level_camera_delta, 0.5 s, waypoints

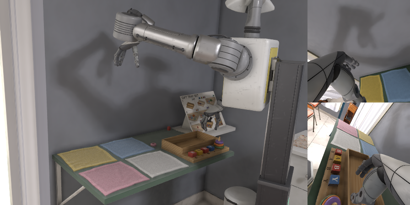R 375 527 1705, 0 100 0, -98 0 -20, 52, tips 13 16 134, 25 84 136, 7 85 135, -11 44 71. L -128 140 1545, 0 100 0, 87 0 -49, 104, tips 9 10 133, 25 -112 135, 6 -113 135, -11 -113 131. Base. Camera 669, 1 22 98, 100 -4 0

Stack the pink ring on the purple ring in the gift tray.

R353505514501567500500t500499500m500500500r500500500 L499500500500500500500 B500500500
